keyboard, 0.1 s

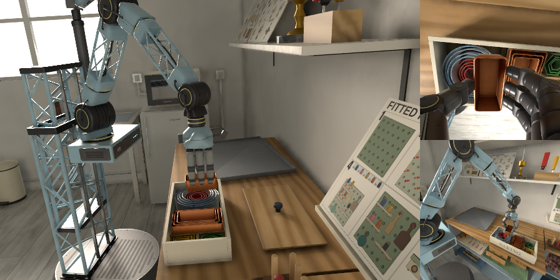R -59 443 1013, 1 100 -3, 8 -3 -100, 49, tips 0 -38 176, 30 34 178, 0 34 178, -30 34 178. Camera 604, -2 30 95, 100 6 0

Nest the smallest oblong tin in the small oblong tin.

> a4 f3 s23 x14
